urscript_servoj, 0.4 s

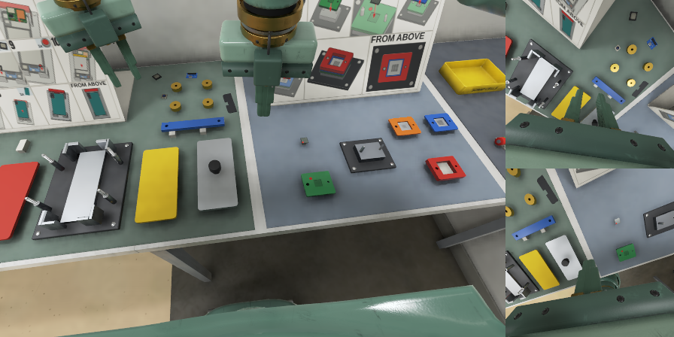R joints 110 23 -85 107 -120 117 -127, 448 -54 984, 0 0 -100, -13 -99 0, 0. L joints 123 34 -107 89 140 -102 111, 553 181 982, -1 -1 -100, 47 -88 0, 26. Torso joints 242. Base. Camera 175 -7 1259, 51 -5 -86, -11 -99 0
servoj([1.9152, 0.4009, -1.4890, 1.8593, -2.0948, 2.0390, -2.2236]) # right
rq_move(255) # right
servoj([2.1414, 0.5896, -1.8755, 1.5543, 2.4395, -1.7840, 1.9450]) # left
rq_move(195) # left
set_torso([0.242])
set_base([0.000, 0.000, 0.0000])

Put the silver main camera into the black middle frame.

servoj([2.1265, 0.4042, -1.9681, 1.1794, 2.5106, -1.7560, 2.2610]) # left
